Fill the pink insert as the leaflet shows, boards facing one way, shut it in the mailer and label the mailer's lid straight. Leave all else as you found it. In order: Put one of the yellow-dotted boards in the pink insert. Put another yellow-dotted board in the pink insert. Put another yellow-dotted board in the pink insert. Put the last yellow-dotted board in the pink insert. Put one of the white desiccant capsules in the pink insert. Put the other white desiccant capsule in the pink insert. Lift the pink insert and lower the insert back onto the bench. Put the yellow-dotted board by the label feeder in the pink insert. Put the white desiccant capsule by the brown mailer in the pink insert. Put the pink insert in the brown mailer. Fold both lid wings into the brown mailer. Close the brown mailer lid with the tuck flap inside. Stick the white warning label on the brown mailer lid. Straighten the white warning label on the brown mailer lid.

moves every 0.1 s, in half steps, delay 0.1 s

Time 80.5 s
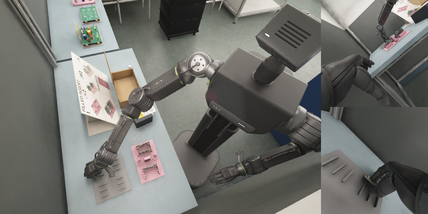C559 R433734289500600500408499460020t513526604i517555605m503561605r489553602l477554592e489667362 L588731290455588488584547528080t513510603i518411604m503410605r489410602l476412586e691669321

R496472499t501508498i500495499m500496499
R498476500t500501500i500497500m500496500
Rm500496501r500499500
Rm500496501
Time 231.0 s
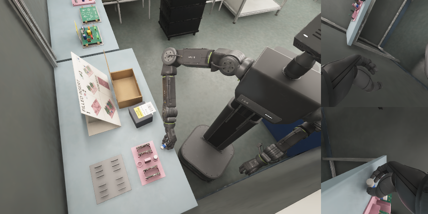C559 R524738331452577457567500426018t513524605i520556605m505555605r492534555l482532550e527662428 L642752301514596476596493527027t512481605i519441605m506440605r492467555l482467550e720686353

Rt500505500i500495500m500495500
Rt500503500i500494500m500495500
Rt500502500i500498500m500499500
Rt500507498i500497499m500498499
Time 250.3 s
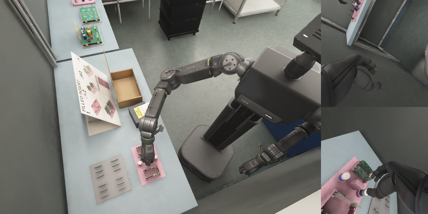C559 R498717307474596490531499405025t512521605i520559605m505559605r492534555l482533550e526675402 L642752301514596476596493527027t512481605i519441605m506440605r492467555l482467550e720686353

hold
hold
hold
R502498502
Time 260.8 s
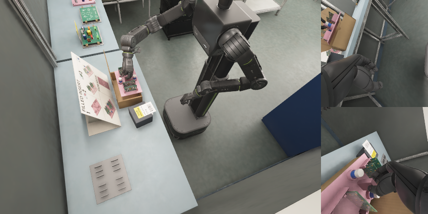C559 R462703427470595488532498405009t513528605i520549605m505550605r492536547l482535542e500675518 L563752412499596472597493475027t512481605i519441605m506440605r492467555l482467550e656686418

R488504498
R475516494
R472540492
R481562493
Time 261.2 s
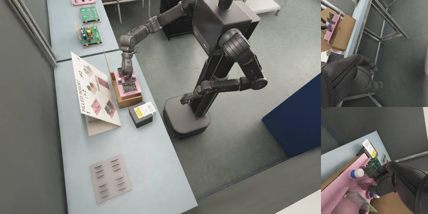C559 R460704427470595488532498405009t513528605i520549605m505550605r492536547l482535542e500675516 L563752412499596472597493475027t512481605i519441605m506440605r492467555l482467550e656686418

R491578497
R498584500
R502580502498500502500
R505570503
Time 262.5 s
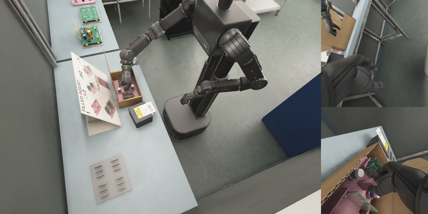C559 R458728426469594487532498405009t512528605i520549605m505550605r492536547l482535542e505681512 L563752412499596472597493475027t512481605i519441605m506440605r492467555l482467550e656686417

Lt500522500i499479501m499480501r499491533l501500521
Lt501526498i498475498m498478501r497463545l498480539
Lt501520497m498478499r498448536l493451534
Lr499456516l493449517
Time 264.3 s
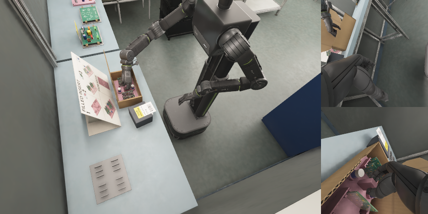C559 R458728426469594487532498405026t513520605i520558606m505558605r492534550l482534545e505681512 L563752412499596472597493475078t513506604i518415606m503415605r489415602l476415588e656686417

Rl500499503
Rr500500502
Rr500500502l500500502
R502486502 L494496503505500503500
R500444502r500500502 L477490510516502510500
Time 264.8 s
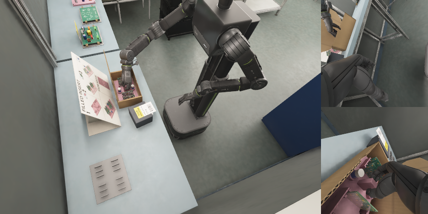C559 R458728426469594487532498405027t513519605i520559606m505559605r492534553l482533549e505681512 L563752412499596472597493475078t513506604i518415606m503415605r489415602l476415588e656686418

R503404508498502500500 L458482517527504518500
R508386525490508500500 L443474521536504525500
R515396544479518497500 L435470522541504528500
R520426564469524497500 L431464523543504530500
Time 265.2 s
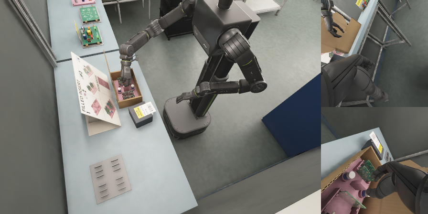C559 R458716427469594486531496405027t513519605i520559606m505559605r492534555l482533550e503679516 L557750414492598484596504473078t513506604i518415606m503415605r489415602l476415588e654687411

R524452575463530496500 L427458524541506530500
R527470581461532496500 L422450522541506532500
R526478579461532496500 L416442519539504532500
R524480577461532496500 L408428518537504533500
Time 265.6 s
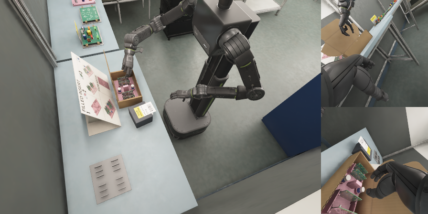C559 R461706437467591474516478404027t513519605i520559606m505559605r492534555l482533550e508683532 L544744419476597506593525474078t513506604i518415606m503415605r489415602l476415588e648689399

R520482576461532496500 L403416515535504533500
R512482575461532496500 L401404513529502530500
R503482572461532498500 L405396511522502527500
R492482568461532498500 L408388506514500524500
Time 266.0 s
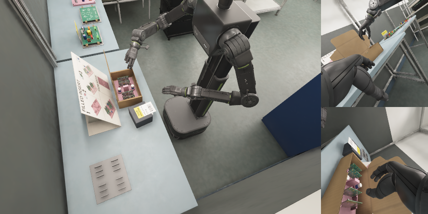C559 R464702450463584460496455411027t513519605i520559606m505559605r492534555l482533550e522688551 L526729422458587527586548480078t513506604i518415606m503415605r489415602l476415588e635693389

R482480564461534498500 L412386504507498521500
R471482559459534496500 L413382501505498519500e423542524
R460482555459534496500 L415382501503498520500e413540524
R449482550461534498500 L415382499503498520500
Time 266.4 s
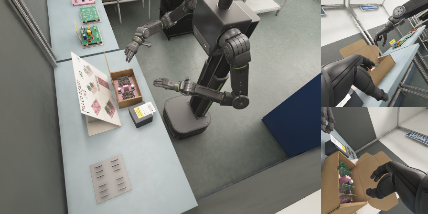C559 R462699459457576451482439423027t513519605i520559606m505559605r492534555l482533550e529690556 L513713423450581530580557482078t513506604i518415606m503415605r489415602l476415588e626698390

R438482546461534498500 L417384499501498518500
R427482540461534498500 L417382499501496518500
R419482537461534498500 L417382499503496518500
R412482532461534498500 L417382501503496518500
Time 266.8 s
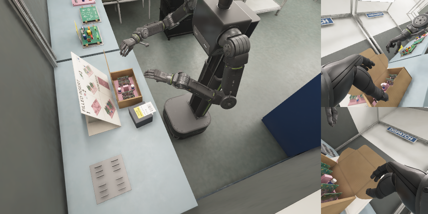C559 R452696466448565444468425443027t513519605i520559606m505559605r492534555l482533550e533692556 L499694423442575531574565484078t513506604i518415606m503415605r489415602l476415588e609703392

R408482531461534498500 L415384499503496520500
R403482529461534498500 L413388497501496520500
R401482530461534498500 L406394496501492522500
R401480530461534498500 L398404494499488522500e384474512
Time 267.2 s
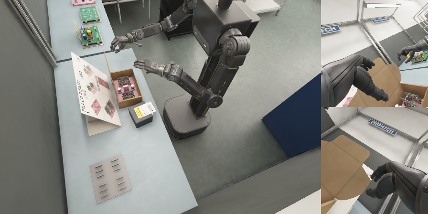C559 R436692471439553441458416467027t513519605i520559606m505559605r492534555l482533550e530693551 L484675423434568530568572486078t513506604i518415606m503415605r489415602l476415588e589703394

R411482526465532497500 L391424489498482527500e397466500
R440488517475522498500 L384454482496474529500e417466499
R469494507 L383488476495466531500e433474512
L386518471493462531500e447490551
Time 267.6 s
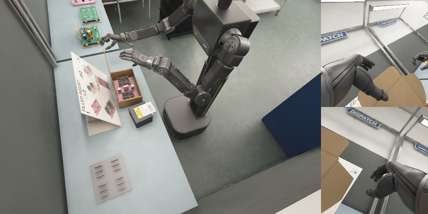C559 R421689476430543443453412492027t513519605i520559606m505559605r492534555l482533550e525694544 L465662421423559524559580491078t513506604i518415606m503415605r489415602l476415588e572698394

L397542474492462528500e456502582
L418562478493470521500e469508588
L439568485494478515500
R504498499 L466554491
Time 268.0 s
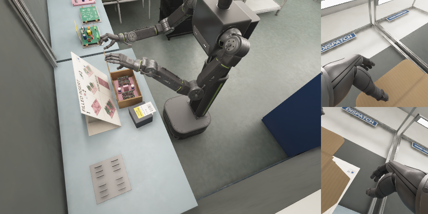C559 R420689476429542443453412494027t513519605i520559606m505559605r492534555l482533550e524694542 L447665416412547506547588499078t513506604i518415606m503415605r489415602l476416588e564697404

hold
hold
hold
hold
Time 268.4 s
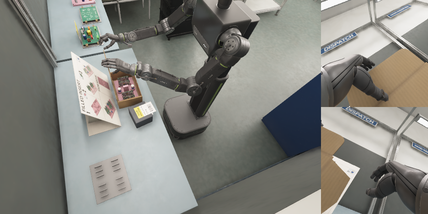C559 R420689476429542443453412494027t513519605i520559606m505559605r492534555l482533550e524694542 L442672415410544500544590500078t513506604i518415606m503415605r489415602l476416588e562698409

L504500497
hold
hold
R504496497
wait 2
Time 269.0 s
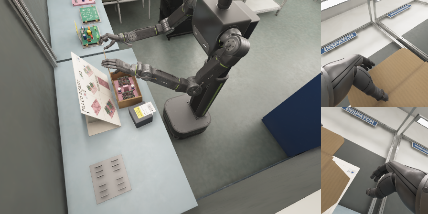C559 R420689476429542443453412494027t513519605i520559606m505559605r492534555l482533550e524694542 L442672414410544500544590500078t513506604i518415606m503415605r489415602l476416588e563698409

hold
R496496486t500498500i500503500m500502500 L504514499
R490496475t500492500i500508500m500508500 L508528499
R484496464500502500500t500487500i500513500m500513500 L519538503
R482496460t500483500i500517500m500517500 L531538507
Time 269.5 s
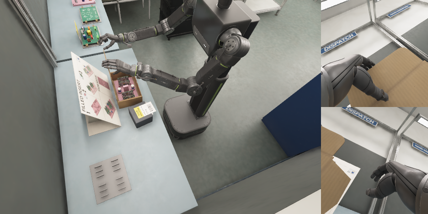C559 R419689474429542443453412494032t513517605i520562606m505561606r492534555l482533550e523694541 L443674415410544500544590500078t513506604i518415606m503415605r489415602l476416588e563698410

R482498460t500482499i500518499m500518499 L542536512
R482496462t500486499 L551538514
R485498472 L551542516502500498500i500509503
Ri500503500m500503500 L549548517i500513504
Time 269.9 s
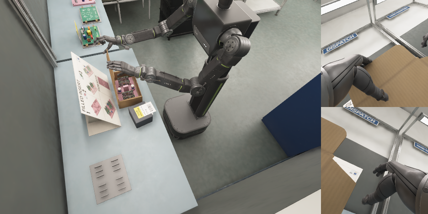C559 R416688468428542444453412495072t513498605i520582605m505582605r492534555l482533550e520693534 L449678416410543500543590499080t513506604i518405602m503415605r489415602l477412585e569701412

L545556515i499516505l500506504
L538564512i499521505l499508505
L530566510i499521505r500503500
L526562508i499516503r500501500l499505502
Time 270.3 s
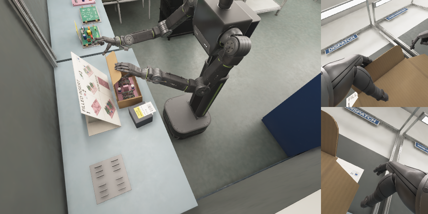C559 R415688467428542444453412495078t513494604i520585605m505585605r492534555l482533550e519693532 L457685419410543500543590500080t513506604i518411604m503415605r489414602l477414587e578705415

L521562507i499512502
L519560505i499511502r500499500l500501500
R504498499 L532540509i499510502l500499500
L553512516498500498500i500507502l501498500
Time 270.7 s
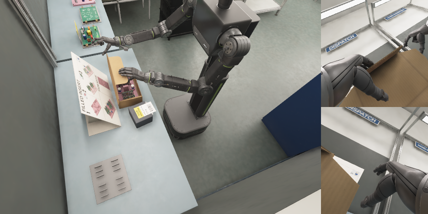C559 R415688466428542444453412495078t513494604i520585605m505585605r492534555l482533550e519693532 L460694421410543500543590500076t513506604i517419606m503415605r489415602l476419589e583707417

L579476524490498498500
L597450525478494499500i500505501l500498499
L610432515470492505500i500503501
L615432496469492509500i500501500
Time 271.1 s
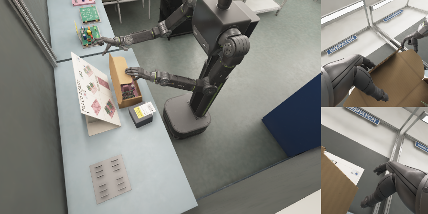C559 R414689466429542444453412495078t513494604i520585605m505585605r492534555l482533550e519693532 L471693424410544497544590496075t513506604i517422607m503415605r489415602l477418589e593708420

L612448462480496513500i500495499
L606474429493500517500i500493498
L596496400507504521500
L587512385516506524500i500491498
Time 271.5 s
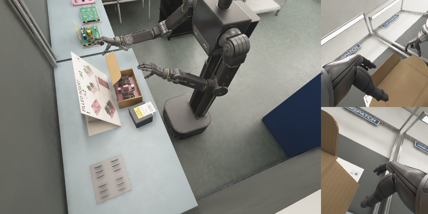C559 R414689467429542444453412495078t513494604i520585605m505585605r492534555l482533550e519693532 L488685420408538489539591486075t513506604i517423607m503415605r489415602l477416588e610708417

L578522377522508525500
L569528372526508524500
L550530367528508522500i500499499
L523528363529506518500
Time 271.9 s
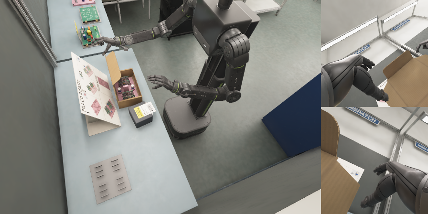C559 R415689466429542444453412495078t513494604i520585605m505585605r492534555l482533550e519693532 L502688398403525498525597496079t513506604i517414605m503415605r489415602l477416588e625702401

L482522369528502512500
L441514384527500502500i501497499
L405504412523496494500
L381496436518494487500
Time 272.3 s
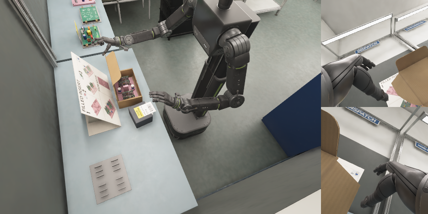C559 R415689466428542444453412495078t513494604i520585605m505585605r492534555l482533550e519693532 L501691380402519503519598509077t513506604i517418606m503415605r489415602l477416588e620701392

L368490458513492482500i500496499
L362486471511490480500
L359484477509490478500
L357484480508490476500i500500499
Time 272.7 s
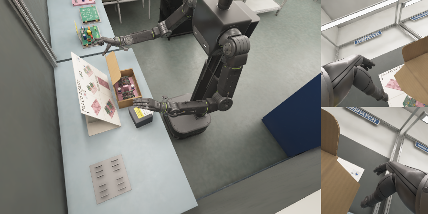C559 R414689466428542444453412495078t513494604i520585605m505585605r492534555l482533550e519693532 L477691371404528502528594519079t513506604i518414605m503415605r489415602l477416588e596701388

L357482480508492476500i500501500
L365484480509492478500i500501500
L403486487506494485500
hold
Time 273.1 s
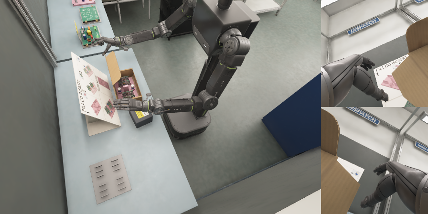C559 R414689466428542444453412495078t513494604i520585605m505585605r492534555l482533550e519693532 L455690367408539499538589525078t513506604i518415605m503415605r489415602l477416588e575696387

hold
hold
hold
hold
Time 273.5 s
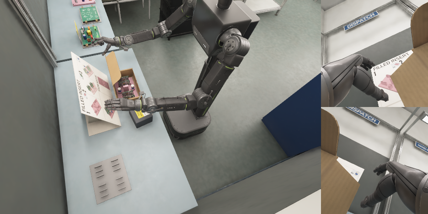C559 R414689466428542444453412495078t513494604i520585605m505585605r492534555l482533550e519693532 L450689367409541498540588526078t513506604i518415605m503415605r489415602l477416588e572695387

hold
Re502504490 L500498502
Re505508483
Re507510481
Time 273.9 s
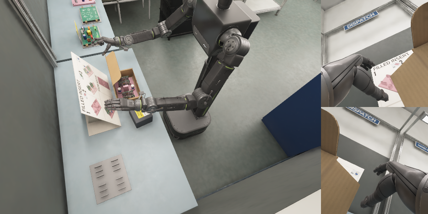C559 R414689466428542444453412495078t513494604i520585605m505585605r492534555l482533550e519693532 L450689367409542498540588526078t513506604i518415605m503415605r489415602l477416588e572695387

Re505508483
hold
Re504504485
R503498495 L499498506
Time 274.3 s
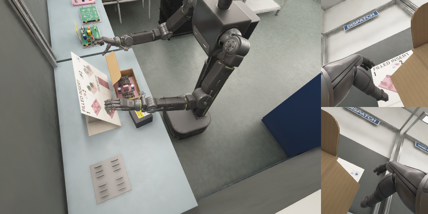C559 R414689466429542444453412495078t513494604i520585605m505585605r492534555l482533550e521695530 L450689367409542498540588526078t513506604i518415605m503415605r489415602l477416588e572695387

R505500481 L491498518
R512500472 L488498528500500498500
R520500473 L493498535
R531498479 L504498536
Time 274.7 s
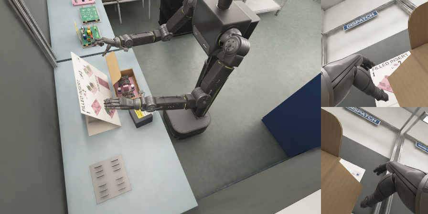C559 R415689463428542444453412495078t513494604i520585605m505585605r492534555l482533550e522697525 L449689369409542498540588526078t513506604i518415605m503415605r489415602l477416588e570696390

R539498488 L517498534
R541496494 L527498530
R544498495 L531498530
R544498495t505500501 L531498532t504500501
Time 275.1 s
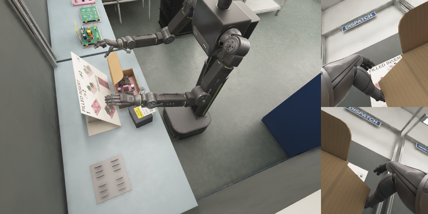C559 R420689462428542444453412495078t508494604i520585605m505585605r492534555l482533550e526699524 L450689374410543498541588526078t509506604i518415605m503415605r489415602l477416588e572698393

R545498493t508499501 L530498534t507500501
R545498489t511500501 L528498536t510500501
R546498481t513500501 L525498543t512499502
R542498473t513500501 L519498546t513500501
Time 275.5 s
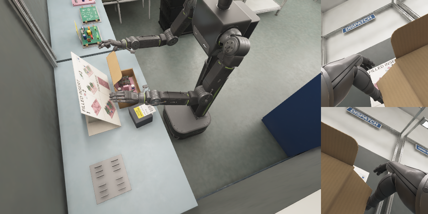C559 R427689461429542444453412494078t506494604i520585605m505585605r492534555l482533550e533702523 L455689379410543498541588525078t506506604i518415605m503415605r489415602l477416588e577701397

R541500465t511500501 L512500551t511500501
R537500462 L506502552
R532504459 L500502555
R526506460501498496500t503501500 L496504549504502497500
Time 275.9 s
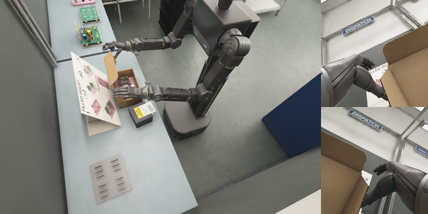C559 R433689456429542444453412494079t517494605i520585605m505585605r492534555l482533550e539705518 L458689386410543498541588526078t516506605i518415605m503415605r489415602l477416588e579704403

R515506465502494486500t502500500e501498478 L490506540508504489500t502500500
R502508473504492473500t501500500e482494491 L486508525513508478500t501501500
R491506483506490463500t500499500e465488499 L483508511517510469500t500501500
R484506490507486456500t499499499e456486505 L482506501521514464500
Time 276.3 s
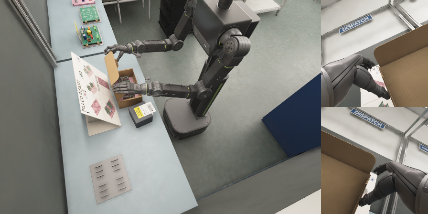C559 R436690450433547443447415492077t517495605i520585605m505585605r492534555l482533550e540705514 L456690393412547501546584528077t517505605i518415605m503415605r489415602l477416588e578704408

R485506494507482456500t499499499e448480514 L483506497522518462500t499501499
R491504493507474465500t499499499e437474538 L488504498519526467500
R499502492505464477500t499499500 L492502503513534478500t499501499
R503500491500456488500i500499500 L497502507506542489500
